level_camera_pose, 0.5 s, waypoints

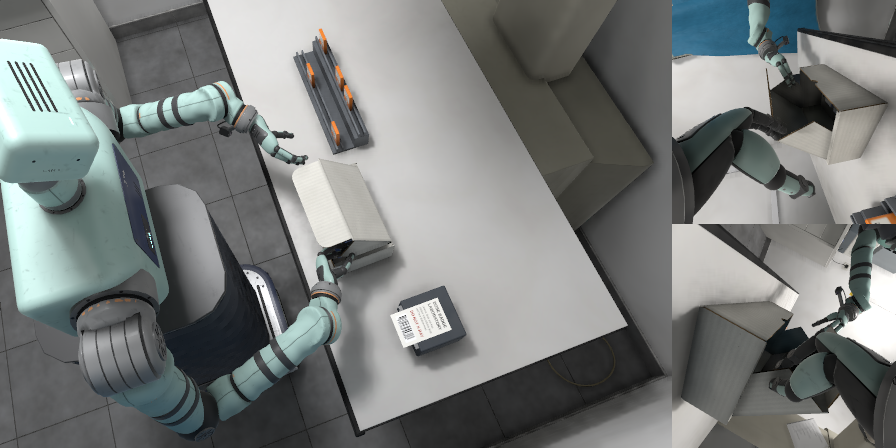R 21 1105 373, 72 37 59, -63 -3 78, 0, tips 12 31 104, 18 43 106, 4 44 104. L -100 1049 611, 77 61 19, -38 20 90, 70, tips 12 2 105, 18 -81 105, 4 -81 105. Base. Camera 1217, -1 93 37, 100 1 0
R505776343572537559437497578000t500500500i500500500m500500500 L475762403577561519462520590070t500500500i500500500m500500500 B500500500

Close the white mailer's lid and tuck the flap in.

Rt503505499i499495498 L478753401559577524437526573070
